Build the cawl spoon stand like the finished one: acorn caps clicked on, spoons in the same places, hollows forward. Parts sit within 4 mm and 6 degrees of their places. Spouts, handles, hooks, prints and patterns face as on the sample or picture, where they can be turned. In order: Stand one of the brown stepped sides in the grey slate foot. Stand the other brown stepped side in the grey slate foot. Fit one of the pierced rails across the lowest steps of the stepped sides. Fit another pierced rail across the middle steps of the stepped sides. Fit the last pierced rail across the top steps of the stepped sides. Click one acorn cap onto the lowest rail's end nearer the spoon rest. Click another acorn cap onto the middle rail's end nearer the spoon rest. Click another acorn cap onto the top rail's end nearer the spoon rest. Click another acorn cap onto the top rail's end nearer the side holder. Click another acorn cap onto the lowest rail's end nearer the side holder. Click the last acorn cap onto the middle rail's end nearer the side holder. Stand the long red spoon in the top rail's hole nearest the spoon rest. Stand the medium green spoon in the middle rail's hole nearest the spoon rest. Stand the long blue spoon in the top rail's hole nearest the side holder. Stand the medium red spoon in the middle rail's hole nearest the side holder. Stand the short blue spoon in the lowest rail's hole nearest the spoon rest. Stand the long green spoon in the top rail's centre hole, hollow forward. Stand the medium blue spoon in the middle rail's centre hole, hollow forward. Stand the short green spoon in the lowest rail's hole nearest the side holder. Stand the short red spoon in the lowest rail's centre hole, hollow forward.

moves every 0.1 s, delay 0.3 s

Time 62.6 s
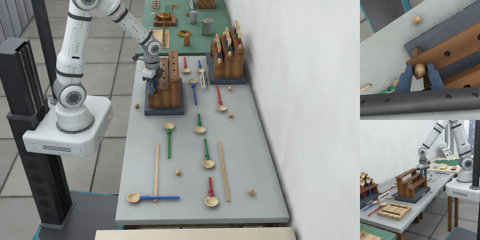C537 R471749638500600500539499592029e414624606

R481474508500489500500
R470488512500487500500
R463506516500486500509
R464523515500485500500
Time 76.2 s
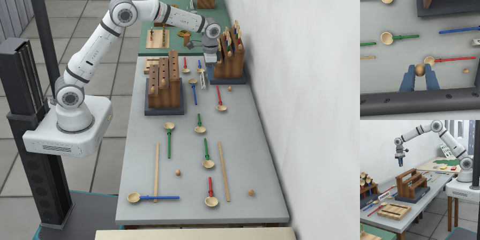C537 R532725633502600500496500600018e445639608

R454481507
R457496507
R463512506
R477522504
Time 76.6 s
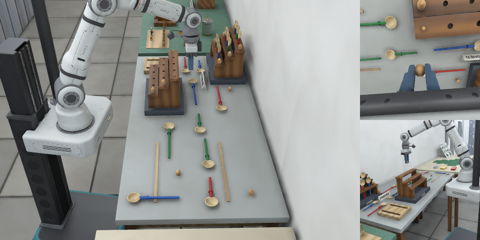C537 R509714637502600500496500600018e423626605

R492523501
R499515500
hold
hold
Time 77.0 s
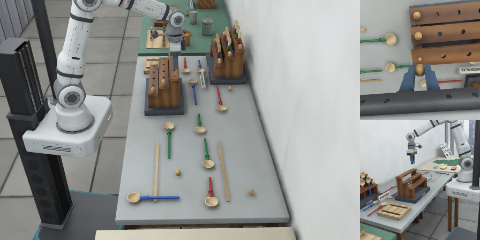C537 R496718639501600500496500600018e417624604

hold
R501500500
hold
hold
